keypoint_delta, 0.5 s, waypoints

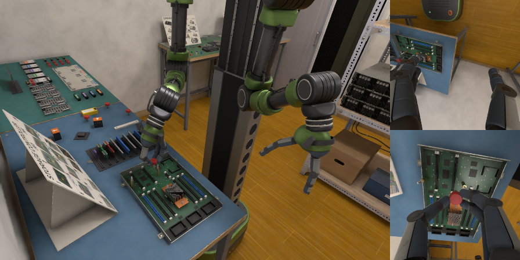R -111 594 656, -1 100 1, 60 0 80, 16, tips 0 -17 145, 12 17 147, -12 16 147. L 287 448 487, -31 95 5, 66 25 -71, 126, tips 0 75 145, 12 -74 147, -12 -74 147. Base. Camera 702, 4 57 82, 100 -7 0

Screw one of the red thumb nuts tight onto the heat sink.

R602504396515500508487500490t500508498i500493498m500493498 L500500500 B500500500
